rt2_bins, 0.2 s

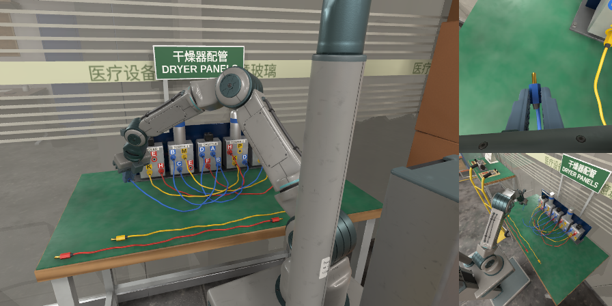R 651 339 99, 47 20 -86, 37 -93 -1, 14. Camera -305 373 535, 85 -38 -36, -41 -91 1

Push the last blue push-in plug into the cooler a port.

0 150 111 134 128 128 87 255
